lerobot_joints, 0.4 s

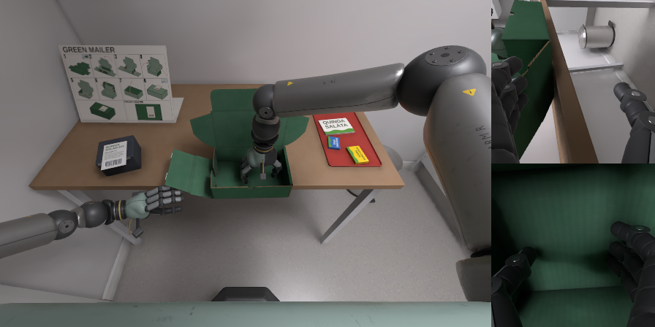R joints 98 14 -116 90 -65 7 74, 535 -49 820, 2 2 -100, -4 100 2, 81, tips 0 -51 145, 23 48 147, 0 48 147, -23 48 147. L joints 40 74 -90 98 5 44 42, 443 231 791, 29 -92 -25, 0 26 -96, 99, tips 0 57 148, 23 -62 148, 0 -60 149, -23 -61 149. Torso joints 688. Base. Head 0 52. Camera 126 1 1408, 61 0 -79, 0 -100 0
{"right_j1.pos": 98.0, "right_j2.pos": 14.0, "right_j3.pos": -115.5, "right_j4.pos": 90.4, "right_j5.pos": -65.0, "right_j6.pos": 6.5, "right_j7.pos": 74.4, "right_grip.pos": 64, "right_thumb_x.pos": 0.0, "right_thumb_y.pos": -50.9, "right_thumb_z.pos": 145.0, "right_index_x.pos": 23.0, "right_index_y.pos": 47.9, "right_index_z.pos": 146.8, "right_middle_x.pos": 0.0, "right_middle_y.pos": 47.9, "right_middle_z.pos": 146.7, "right_ring_x.pos": -23.0, "right_ring_y.pos": 47.5, "right_ring_z.pos": 146.9, "left_j1.pos": 39.7, "left_j2.pos": 74.0, "left_j3.pos": -89.8, "left_j4.pos": 97.8, "left_j5.pos": 4.9, "left_j6.pos": 43.6, "left_j7.pos": 41.8, "left_grip.pos": 79, "left_thumb_x.pos": 0.0, "left_thumb_y.pos": 56.7, "left_thumb_z.pos": 147.7, "left_index_x.pos": 23.0, "left_index_y.pos": -61.6, "left_index_z.pos": 148.0, "left_middle_x.pos": 0.0, "left_middle_y.pos": -60.0, "left_middle_z.pos": 149.0, "left_ring_x.pos": -23.0, "left_ring_y.pos": -61.2, "left_ring_z.pos": 148.6, "t1.pos": 688.2, "forward.pos": 0.0, "left.pos": 0.0, "turn_left.pos": 0.0, "pan.pos": -0.2, "tilt.pos": 52.1}

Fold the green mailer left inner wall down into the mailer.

{"right_j1.pos": 97.0, "right_j2.pos": 12.9, "right_j3.pos": -116.5, "right_j4.pos": 90.0, "right_j5.pos": -64.8, "right_j6.pos": 4.7, "right_j7.pos": 75.4, "right_grip.pos": 66, "right_thumb_x.pos": 0.0, "right_thumb_y.pos": -54.4, "right_thumb_z.pos": 145.0, "right_index_x.pos": 23.0, "right_index_y.pos": 66.3, "right_index_z.pos": 146.1, "right_middle_x.pos": 0.0, "right_middle_y.pos": 47.6, "right_middle_z.pos": 146.8, "right_ring_x.pos": -23.0, "right_ring_y.pos": 47.8, "right_ring_z.pos": 146.9, "left_j1.pos": 44.0, "left_j2.pos": 78.1, "left_j3.pos": -89.0, "left_j4.pos": 104.6, "left_j5.pos": -2.4, "left_j6.pos": 37.6, "left_j7.pos": 40.4, "left_grip.pos": 70, "left_thumb_x.pos": 0.0, "left_thumb_y.pos": 48.6, "left_thumb_z.pos": 146.9, "left_index_x.pos": 23.0, "left_index_y.pos": -55.5, "left_index_z.pos": 148.3, "left_middle_x.pos": 0.0, "left_middle_y.pos": -55.8, "left_middle_z.pos": 147.9, "left_ring_x.pos": -23.0, "left_ring_y.pos": -56.3, "left_ring_z.pos": 148.6, "t1.pos": 687.2, "forward.pos": 0.0, "left.pos": 0.0, "turn_left.pos": 0.0, "pan.pos": -0.2, "tilt.pos": 52.1}
